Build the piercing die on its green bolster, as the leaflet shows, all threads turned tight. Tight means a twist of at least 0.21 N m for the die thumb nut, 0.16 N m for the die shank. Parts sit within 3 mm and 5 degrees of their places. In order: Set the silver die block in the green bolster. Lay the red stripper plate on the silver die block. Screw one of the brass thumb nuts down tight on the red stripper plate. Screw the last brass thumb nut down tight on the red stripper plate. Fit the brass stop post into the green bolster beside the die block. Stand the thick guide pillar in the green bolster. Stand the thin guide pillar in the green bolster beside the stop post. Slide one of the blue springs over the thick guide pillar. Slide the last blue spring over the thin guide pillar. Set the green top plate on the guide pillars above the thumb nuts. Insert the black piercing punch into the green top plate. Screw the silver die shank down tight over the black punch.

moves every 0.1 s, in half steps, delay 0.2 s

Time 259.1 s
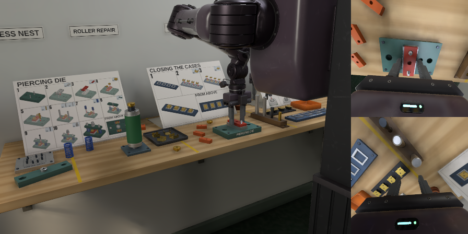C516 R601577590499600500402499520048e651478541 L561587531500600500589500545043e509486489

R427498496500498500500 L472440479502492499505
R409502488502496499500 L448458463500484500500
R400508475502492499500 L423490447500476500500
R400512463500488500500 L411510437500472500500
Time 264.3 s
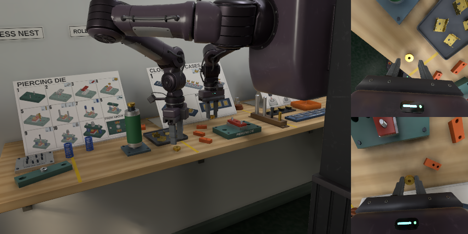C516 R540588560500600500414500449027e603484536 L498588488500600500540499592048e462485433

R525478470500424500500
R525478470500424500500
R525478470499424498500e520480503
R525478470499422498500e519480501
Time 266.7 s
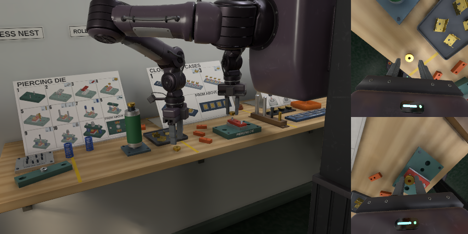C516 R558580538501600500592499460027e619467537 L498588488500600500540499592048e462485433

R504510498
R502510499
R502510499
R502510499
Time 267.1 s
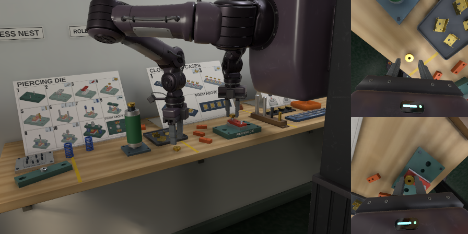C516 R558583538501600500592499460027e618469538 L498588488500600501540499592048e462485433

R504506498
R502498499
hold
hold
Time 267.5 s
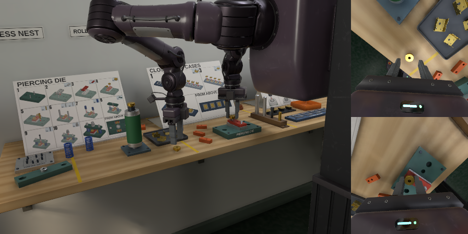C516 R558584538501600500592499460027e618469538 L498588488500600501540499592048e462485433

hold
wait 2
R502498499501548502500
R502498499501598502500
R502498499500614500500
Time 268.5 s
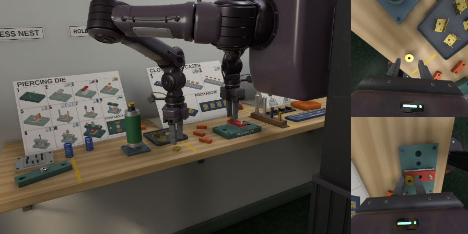C516 R558584538500600500525500403027e623478541 L498588488500600500540499592048e462485433

R502498499501616502500
R502498499501616502500
R504498498500616500500e506526503
R504498498500616500500e504512503
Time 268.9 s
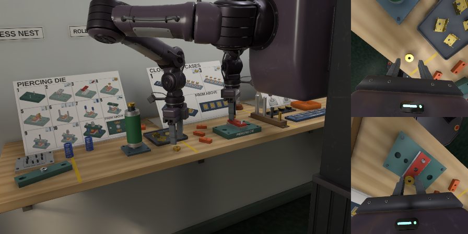C516 R558584538500600500441500419027e626485542 L498588488500600500540499592048e462485433

R504498498500616500500e497502499
R504498498500616500500e497502499
R504498498500616500500e497500499
R504498498500616500500
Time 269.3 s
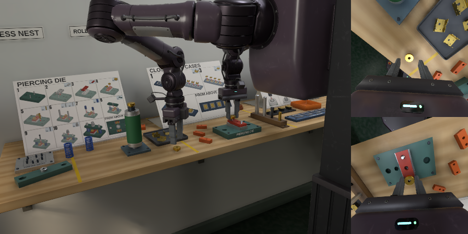C516 R558584538500600500400500494027e626486542 L498588488500600500540500592048e462486433

R504498498500616500500e498502501
R502498499500616500500e496498500
R502498499500616500500e492494498
R502498499500616500500e497500499
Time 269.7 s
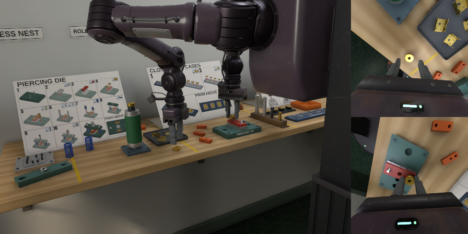C516 R558584538500600500432500574027e626486543 L498588488500600501540499592048e462485433

R502498499500616500500e498500501
R502498499500616500500e496504500
R502498499500616500500e496498500
R502498499500616500500
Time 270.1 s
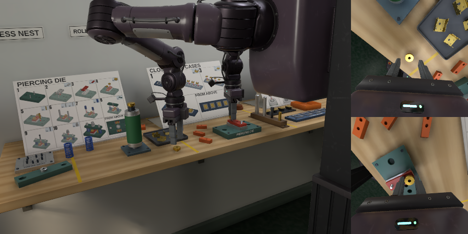C516 R558584538500600500514500599027e626486542 L498588488500600501540499592048e462485433

R502498499500608500500e500516500
R502498499501566502500
R502498499501524502500
R502498499500504500500
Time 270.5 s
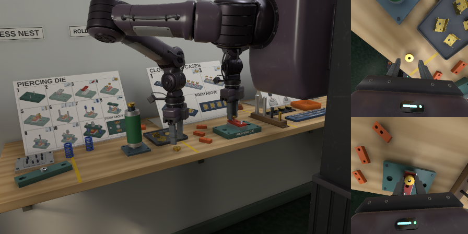C516 R558584538500600500581500559027e627488543 L499588488500600500540500592048e462486433

hold
hold
R502498499500500500510
R502498499500500500509
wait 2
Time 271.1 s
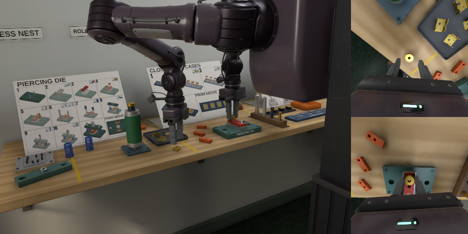C516 R558584538500600500584500555027e626489543 L498588488500600500540499592048e462486433

R504500498500492500500
R504500498500450500500
R504498498500406500500e492476498
R502498499501384502500
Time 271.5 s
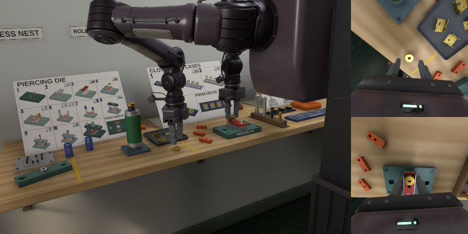C516 R558584538500600500579500561036e626488543 L498588488500600500540499592048e462486433

R504498498500382500500
R504500498500382500500e488470495
R502498499500382500500
R502498499500382500500
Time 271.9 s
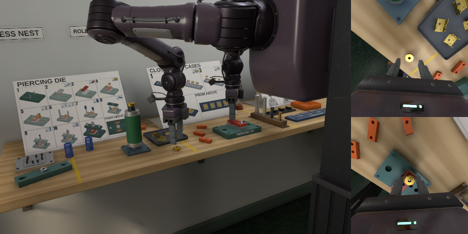C516 R558584538500600500506500600036e624481542 L498588488500600500540499592048e462486433

R502500499500382500500
R502498499501382502500e484470491
R504498498500382500500
R504498498500382500500e479468486
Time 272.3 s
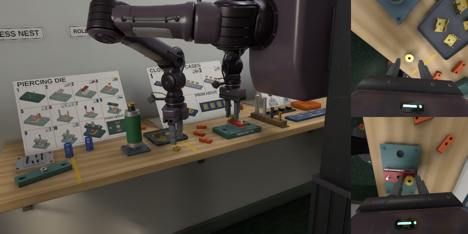C516 R558584538500600500426500567036e622475540 L498588488500600500540500592048e462485433

R502500499500382500500e486480492
R502498499501382502500e494494497
R502498499500382500500e498502501
R504498500500382500500e501506502
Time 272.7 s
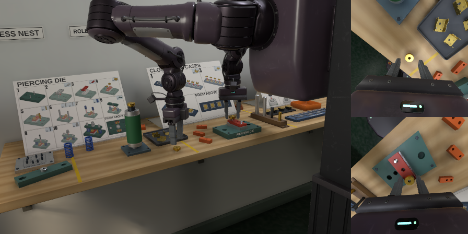C516 R558584538500600500401500483036e619470538 L498588488500600501540499592048e462485433

R504498498500382500500
R502498499500382500500e497500499
R502498499500382500500e502510504
R504500500500382500500e498504501
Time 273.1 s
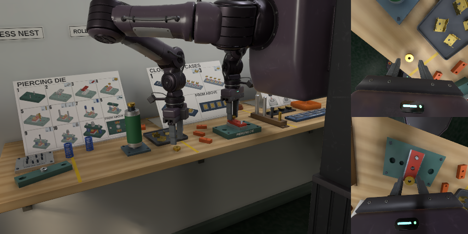C516 R558584538500600500452500412036e619470538 L499588488500600500540500592048e462485433

R503500501500382500500e498502501
R502500499500380500500e499508503
R504500498498380501500e497502499
R504498498500382500500e497500499
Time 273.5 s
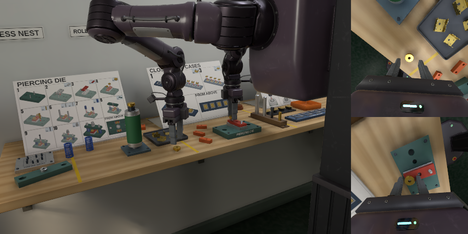C516 R558584538500600500538500408036e619471538 L498588488500600501540499592048e462485433

R502498499500390500464
R502498499500432500500
hold
hold
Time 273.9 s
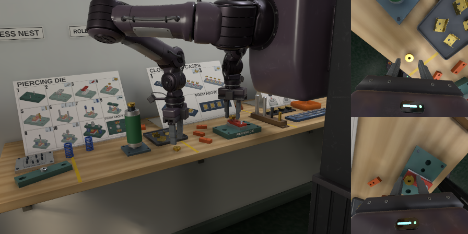C516 R558584538500600500594500466036e618469537 L498588488500600501540499592048e462485433

hold
hold
R504498498500508500500
R504500498500550500500
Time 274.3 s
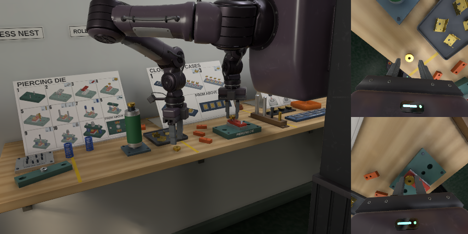C516 R558584538500600500595500470027e618469537 L498588488500600500540499592048e462485433

R504500498500594500500
R504500498500614500500
R502500499500616500500
R502500499500616500500
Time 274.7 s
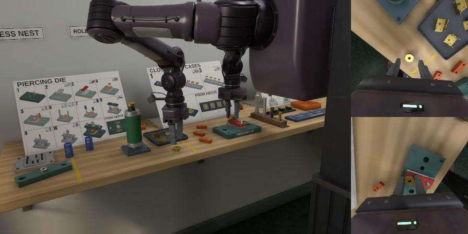C516 R558584538501600500562500422027e621474540 L498588488500600500540499592048e462485433

R502500499501618502500
R502500499501618502500
R502500499500618500500e507526505
R502500499500618500500
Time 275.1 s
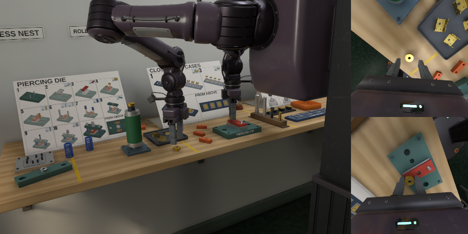C516 R558584538500600500478500402027e624481542 L498588488500600501540499592048e462485433

R502500499500618500500
R502500499500618500500e504526503
R502500499500618500500e501506502
R502500499500618500500e501502502
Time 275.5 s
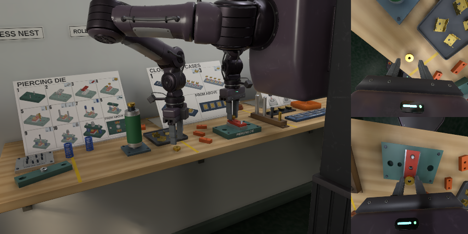C516 R558584538500600499410500456027e626487542 L498588488500600501540499592048e462486433

R502500499500616500500e497496499
R503500501500618500500
R503500501500618500500e497500499
R503500501500618500500
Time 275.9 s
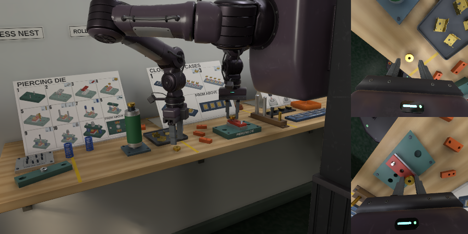C516 R558584538500600500410500543027e626487543 L498588488500600500540499592048e462486433

R503500501502618499500e493498499
R504500500500618500500e497498499
R504500500500618500500e495494498
R504500498500618500500e498502501
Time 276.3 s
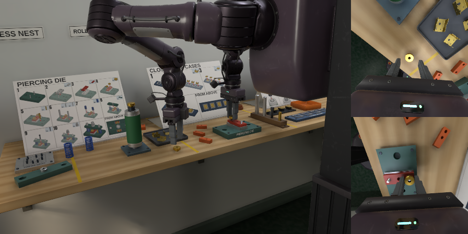C516 R558584538500600500477500597027e626487543 L498588488500600501540499592048e462486433

R504500498500618500500e496500500
R504500498500618500500
R504500498500608500500e500520500
R504500498500568500500
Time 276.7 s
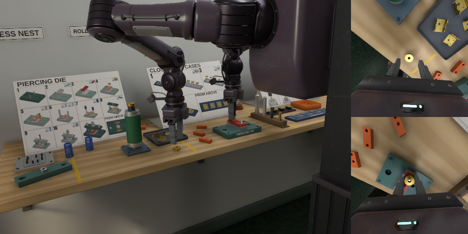C516 R558584538500600500562500579027e626487543 L498588488500600500540500592048e462485433

hold
hold
hold
hold
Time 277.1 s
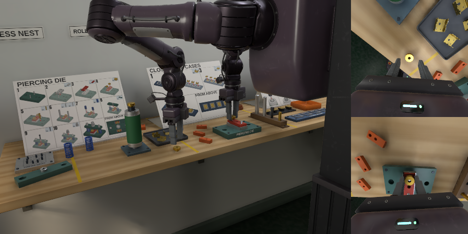C516 R558584538500600500582500557027e627489543 L498588488500600500540499592048e462485433

R504500498500500500510
R504500498500500500509
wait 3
R502498499
R502498499500492500500
R502498499500450500500
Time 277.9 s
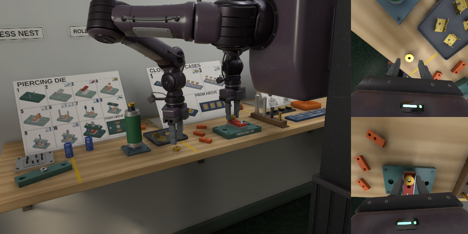C516 R558584538500600500582500557036e627489543 L498588488500600500540499592048e462485433

R502498499500406500500e489476497
R502498499500386500500
R502498499500382500500
R502498499500382500500e488470495
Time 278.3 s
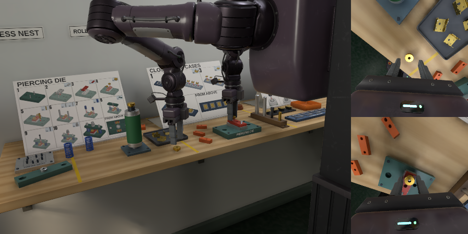C516 R558584538500600500537500593036e625485542 L498588488500600500540500592048e462486433

R502498499500382500500
R502498499500382500500
R504498498500382500500e486468492
R504498498500382500500
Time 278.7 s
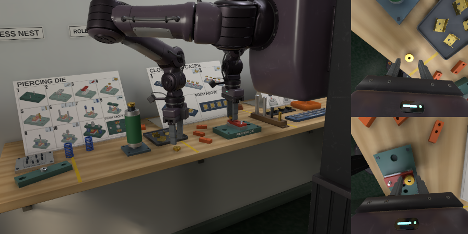C516 R558584538500600500450500586036e623479541 L498588488500600500540499592048e462486433

R502498499500382500500
R502500499501382502500e483470489
R504500498500382500500e486480492
R502498499500382500500e494492497
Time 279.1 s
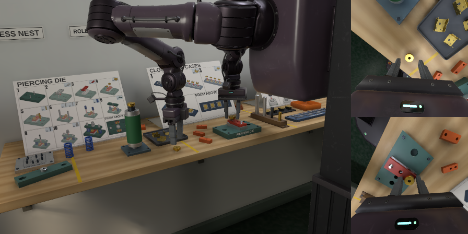C516 R558584538500600500401500514036e620472539 L498588488500600500540499592048e462485433

R503498501498382501500e497500499
R503498501500382500500e501504502
R504498498500382500500e498504501
R503498496500382500500e498502501
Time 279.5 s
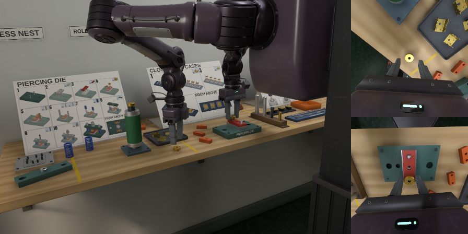C516 R558584538500600500427500431036e619471538 L498588488500600500540499592048e462485433

R502498499500382500500e498504501
R502500499500382500500e497500499
R503500501500382500500e498504501
R502498499500382500500e498502501
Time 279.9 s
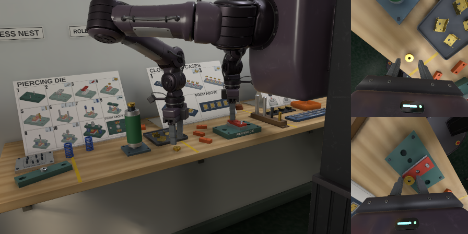C516 R558584538501600500508500400036e619471538 L498588488500600500540500592048e462485433

R504498498498382501500e497498499
R504500498500382500500e500500500
R502500499500392500464
R502498499500432500500
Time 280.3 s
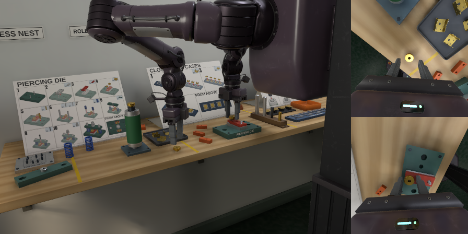C516 R558584538500600500583500444036e619470538 L498588488500600500540499592048e462485433

R503498501500476500500
hold
hold
R504498498
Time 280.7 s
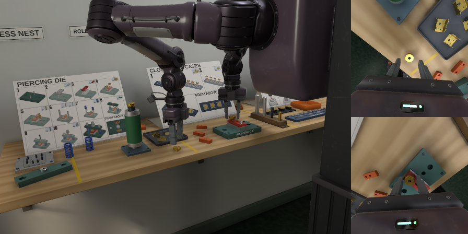C516 R558584538501600500596499472027e618469537 L498588488500600501540499592048e462485433

R504498498500508500500
R504498498500550500500
R504498498500594500500
R504498498500614500500
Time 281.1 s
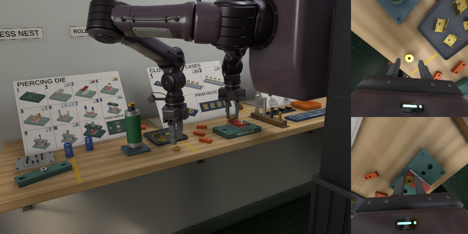C516 R558584538501600500590499457026e619470538 L498588488500600500540499592048e462485433

R502498499500618500500
R502498499500618500500
R502498499501618502500
R502498499501618502500
